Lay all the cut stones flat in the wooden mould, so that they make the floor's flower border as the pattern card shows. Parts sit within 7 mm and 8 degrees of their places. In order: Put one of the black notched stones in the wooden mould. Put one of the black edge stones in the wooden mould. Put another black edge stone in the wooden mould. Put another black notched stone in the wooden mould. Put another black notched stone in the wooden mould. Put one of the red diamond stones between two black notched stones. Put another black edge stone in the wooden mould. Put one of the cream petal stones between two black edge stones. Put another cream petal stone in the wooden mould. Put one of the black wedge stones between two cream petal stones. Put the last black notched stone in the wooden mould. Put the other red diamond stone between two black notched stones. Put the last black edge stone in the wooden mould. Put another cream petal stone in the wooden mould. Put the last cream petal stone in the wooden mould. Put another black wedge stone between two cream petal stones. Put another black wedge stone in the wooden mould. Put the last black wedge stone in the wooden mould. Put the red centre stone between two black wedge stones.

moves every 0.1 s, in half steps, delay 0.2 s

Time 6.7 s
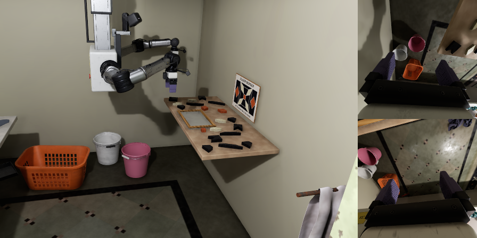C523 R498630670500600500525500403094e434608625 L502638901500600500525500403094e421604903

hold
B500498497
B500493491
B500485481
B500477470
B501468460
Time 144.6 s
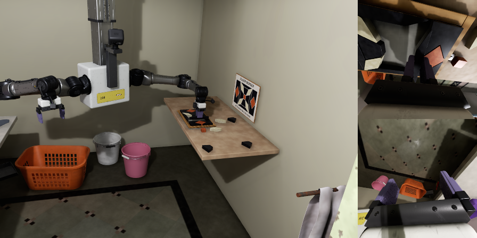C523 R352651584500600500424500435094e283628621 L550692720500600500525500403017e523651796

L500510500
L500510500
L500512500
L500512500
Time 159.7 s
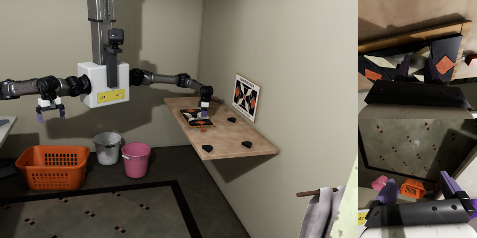C523 R352651584500600500424500435094e283628621 L559693728500600500486500401033e521650800

L500510500
L500510500
L502510499
L505508496
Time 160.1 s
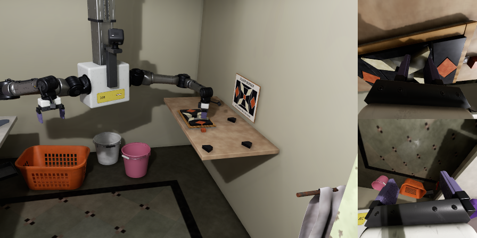C523 R352651584500600500424500435094e283628621 L559696728500600500486500401033e521651800

L508504494
L508502494
L506502498500500500510
L502502499500500500506
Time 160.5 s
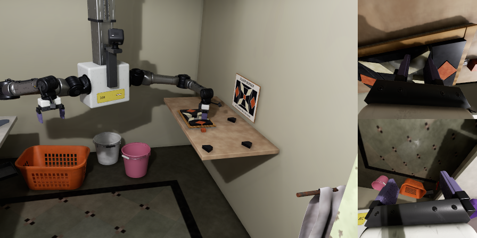C523 R352651584500600500424500435094e283628621 L561697727500600500486500401033e522651799

hold
hold
hold
hold
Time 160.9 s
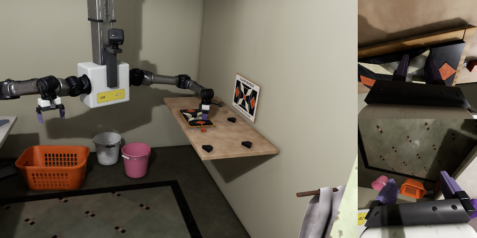C523 R352651584500600500424500435094e283628621 L561697727500600500486500401040e522652799

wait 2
L493482494500508500500
L486466487500518500518
L475464472499530498500e506486489
L464478461500538500500
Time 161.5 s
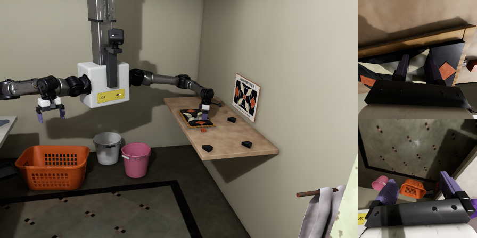C523 R352651584500600500424500435094e283628621 L560695727500600500483500401039e522651798

L457488455500542500500
L456496454500542500500
L457500455500540500500
L457502455500540500500
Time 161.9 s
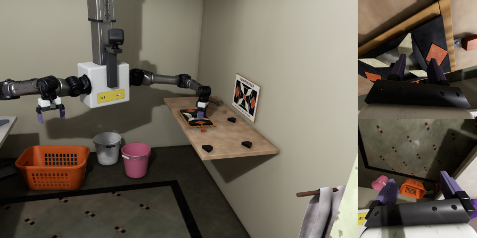C523 R352651584500600500424500435094e283628621 L553691719500600500457500410057e523650794

L457502455500542500500
L459504455500542500500
L462508457500538500500
L465512465500534500500
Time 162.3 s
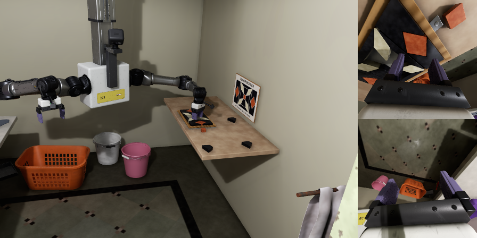C523 R352651584500600500424500435094e283628621 L543691708500600500430500428057e525652788

L474514474500530500500
L484516483500522500500
L492510492500512500500
hold
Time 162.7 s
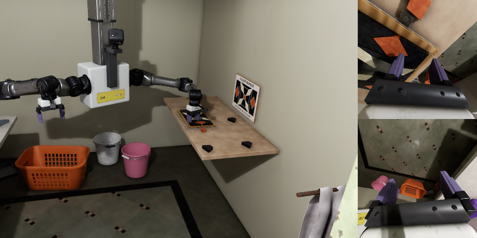C523 R352651584500600500424500435094e283628621 L537694702501600500417501445057e525655783

hold
hold
hold
B503499500
B510496500
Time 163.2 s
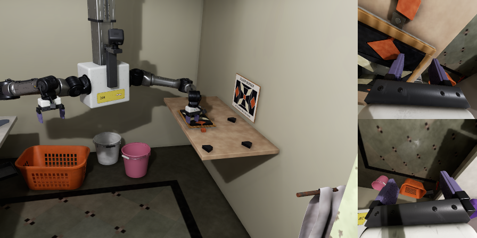C523 R352651584500600500424500435094e283628621 L537694702501600500416500446057e525655783

B520490500
B530485500
B540480500
B548476500
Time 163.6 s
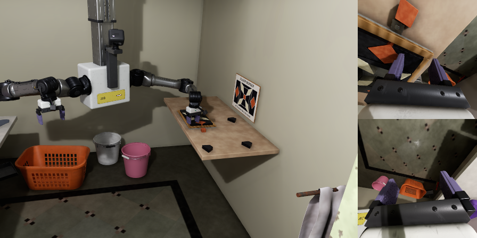C523 R354651575500600500424500435094e285628614 L539695693501600500416500446057e527655776

B555473500
B560471499
B562469499
B563469499
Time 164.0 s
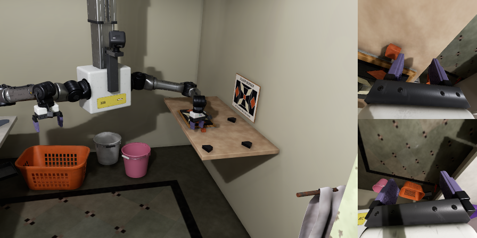C523 R360651554500600500424500435094e291628591 L545695672501600500416501446057e534655752

B561470500
B558472500
B553474500
B547477500
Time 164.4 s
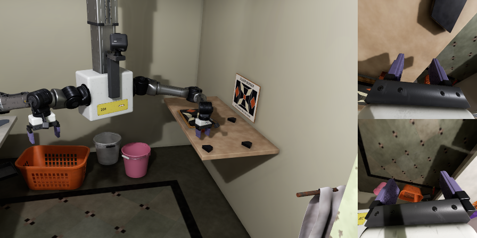C523 R367651526500600500424500435094e298628563 L552694643501600500416500446057e541655724

B538481500
B529486500
B518491500
hold
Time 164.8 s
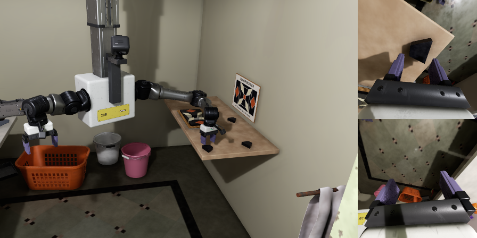C523 R371650507500600500424500435094e303628545 L557694625501600500416500446057e545655706

L498502505
hold
hold
hold
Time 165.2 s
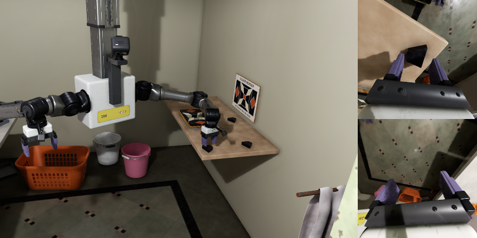C523 R372651507500600500424500435094e303628544 L557695624501600500416501446057e546655705

hold
hold
hold
hold
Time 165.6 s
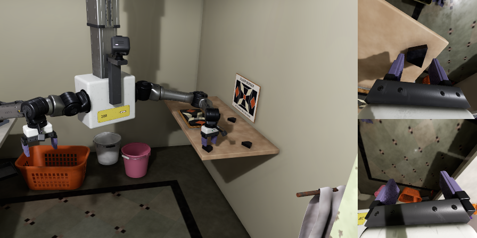C523 R372651506500600500424500435094e303628544 L557695624501600500416500446057e546655705

hold
L502510504
L503522507501498502500
L503530507
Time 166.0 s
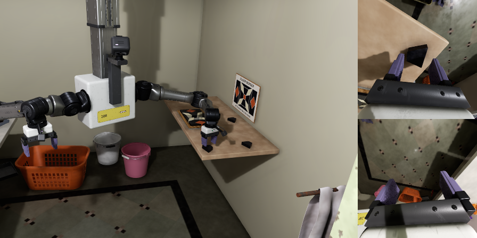C523 R372651506500600500424500435094e303628543 L557695624501600500416500446057e546655705

L503526503
L502518499
L499510498500500500478
hold
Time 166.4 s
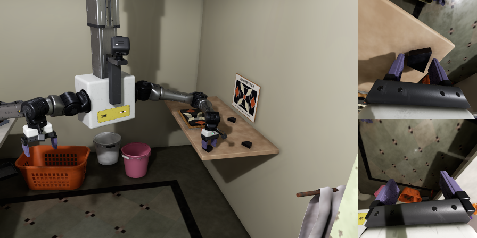C523 R372651506500600500424500435094e303628543 L558700625500600500416500446057e545657705

L500500500
hold
L500498500
hold
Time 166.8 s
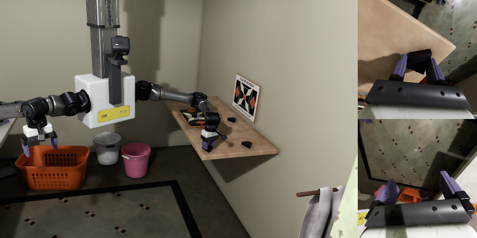C523 R372651506500600500424500435094e303628543 L558701625500600500416500446044e545657705

hold
L500498500
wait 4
L501498502
hold
hold
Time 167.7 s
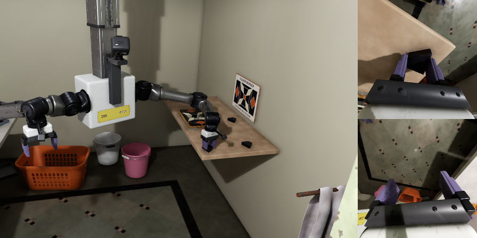C523 R372651506500600500424500435094e303628543 L558701625500600500416500446044e545657705

hold
L500486500
L501470502
R500500500 L499454513500496500500
L499450533500488500500
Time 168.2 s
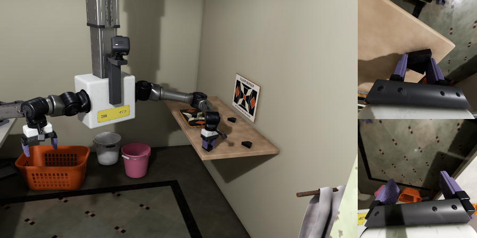C523 R372651506500600500424500435094e303628543 L558698625500600500416500446044e545656706

L495456563500478500500
L491468591500470500500
L489484607500464500500
L490494609500462500500
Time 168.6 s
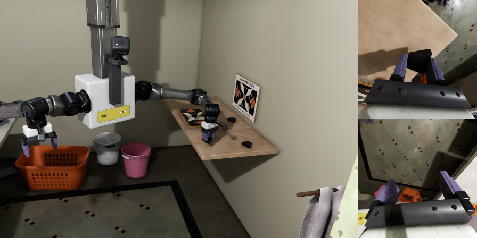C523 R372651506500600500424500435094e303628543 L557689636500600500424500435044e543651717

L490500604501462502500
L490500604501464502500
L490500604500464500500
L491500606500464500500
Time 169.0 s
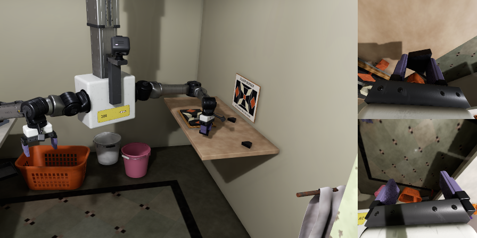C523 R372651506500600500424500435094e303628544 L555688658500600500444500417044e535643738

L491500606501464502500
L491498606500464500500e427448577
L490498604500464500500e422454573
L490498604500464500500
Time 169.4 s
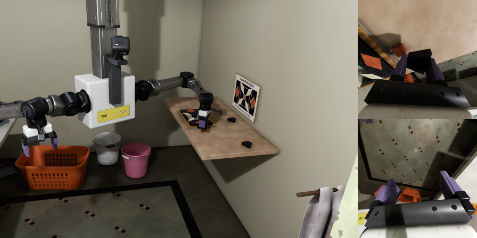C523 R372651506500600500424500435094e303628544 L553688680500600500468500405044e521632755

L490500604500464500500
L491500606500462500500
L491500606501462502500
L490502604501464502500e424470537
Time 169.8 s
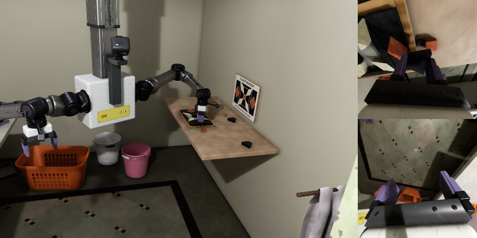C523 R372651506500600500424500435094e303628544 L551688702500600500493500400044e504622767

L491506595502468499500e431478532
L492510584502472499500
L496512561500478500500
L497512538500486500500
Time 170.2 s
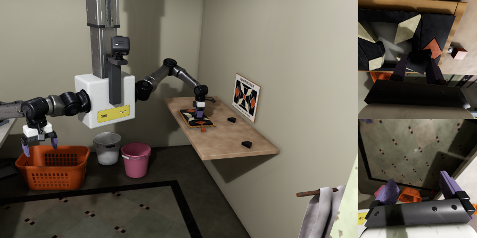C523 R372651506500600500424500435094e303628544 L549690722500600500517500401044e491617773

L499506518500494500500
L499502509
L501500502
hold
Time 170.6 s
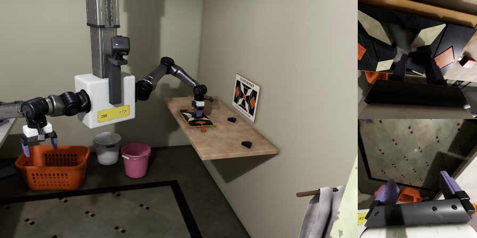C523 R372651506500600500424500435094e303628543 L548691727500600500523500403044e488616774

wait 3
L500502500500498500500
L500506500
L501510502
L501510502
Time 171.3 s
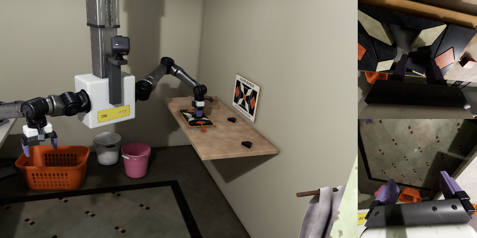C523 R372651506500600500424500435094e303628544 L548692727500600500524500403044e488616774

L500510500
L498510501
L500512500
L500512500
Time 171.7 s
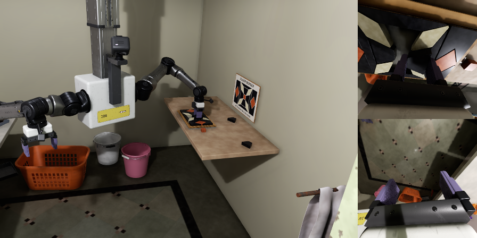C523 R372651506500600500424500435094e303628543 L548694727500600500524500403044e489617774

L500510500
L499508498
L499506498
L501504497500498500500
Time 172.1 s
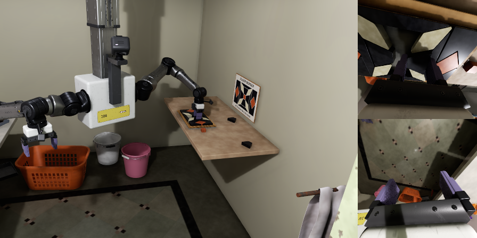C523 R372651506500600500424500435094e303628543 L548697727500600500524500403044e489617773

L500502500500498500510
L500502500500500500506
L500500500
hold
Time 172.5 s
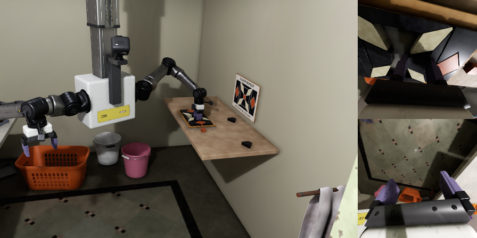C523 R372651506500600500424500435094e303628544 L548698727500600500525500403045e490617773

hold
hold
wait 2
L514482503500512500500
L533466505500524500507
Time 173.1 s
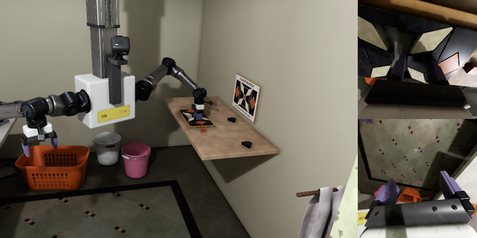C523 R372651506500600500424500435094e303628543 L548697727500600500524500403050e490617773

L562466513500534500500e522518495
L585478516500538500500
L599488518500540500500
L601496517500540500500
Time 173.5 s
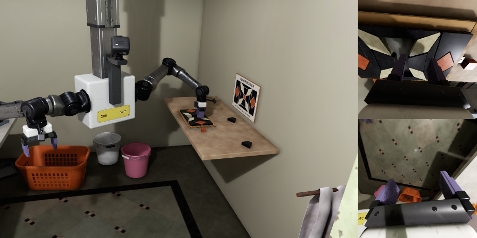C523 R372651506500600500424500435094e303628543 L557692729500600500507500400050e494620772

L602500519500540500500
L602502519502538499500
L602500519501538497500
L601502517501540497500
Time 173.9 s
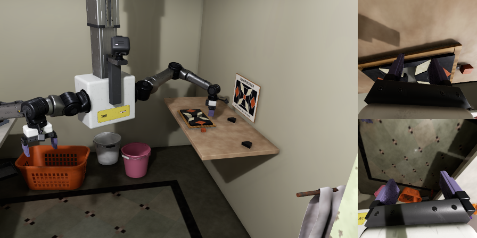C523 R372651506500600500424500435094e303628543 L578691732499600499478499402057e508626765

L601504517501540497500
L599506518502540499500
L595510518502538499500
L583516516502536499500
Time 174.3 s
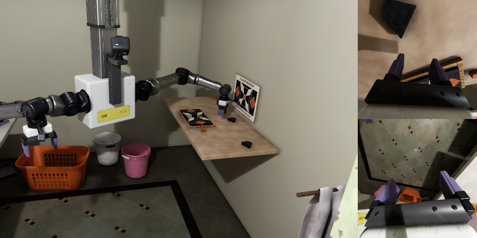C523 R372651506500600500424500435094e303628543 L601691737499600499449499414057e522634754

L559520511501532497500
L535522507501528497500
L518514505502518499500
L508508503502508499500
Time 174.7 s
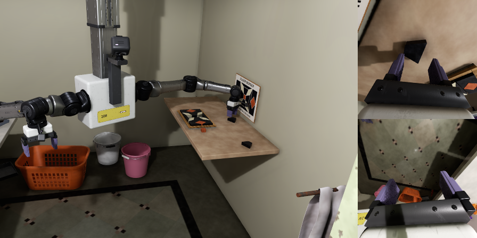C523 R372651506500600500424500435094e303628543 L613694739500600499432499427057e532642742

hold
hold
hold
hold
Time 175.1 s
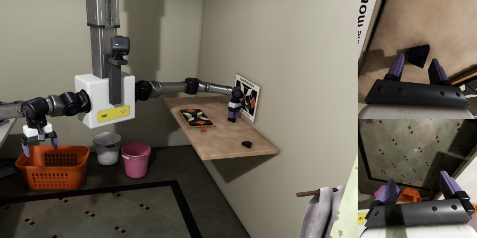C523 R372651506500600500424500435094e303628543 L615696739500600500428500431057e533642740

hold
L501508502
L501516502
L502522499500502500500
L500520500
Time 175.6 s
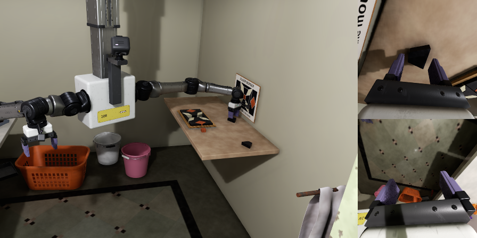C523 R372651506500600500424500435094e303628543 L615698739500600500428500431057e533643740

L500516500
L500508500500500500478
L500502500
hold
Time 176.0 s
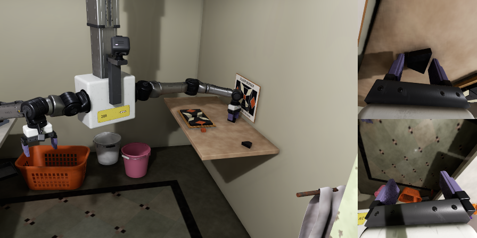C523 R372651506500600500424500435094e303628543 L615701739500600500427500431057e534644739

hold
hold
hold
L500484500
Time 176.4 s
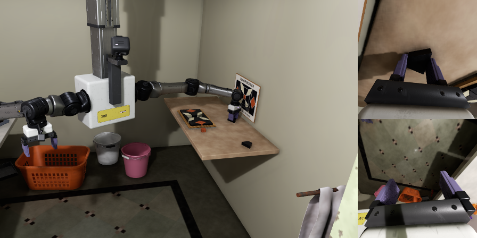C523 R372651506500600500424500435094e303628544 L615701739500600500427500431044e534644739

L498468501
R500500500 L487454499500502500500
L469450498500506500500
L438456498500512500500
L411468497500516500500e428452585
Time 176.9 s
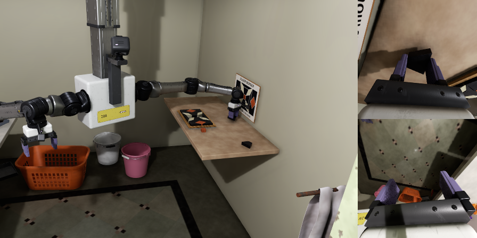C523 R372651506500600500424500435094e303628543 L613694739500600500427500432044e530640744

L397484494498518501500e420454582
L394494491498520501500
L394500491499520503500
L397500492499520503500
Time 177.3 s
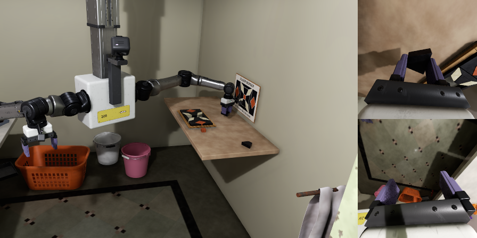C523 R372651506500600500424500435094e303628544 L596688738501600500420501441044e515630760

L397500492499520503500
L395500493498520501500
L395500493498520501500
L395500495498520501500e421480534
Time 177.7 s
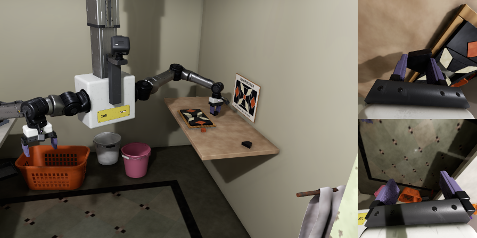C523 R372651506500600500424500435094e303628544 L574688736500600501412501453044e499623770

L397502492501518502500
L398504491501518502500
L405506493499518503500
L417510494498516501500
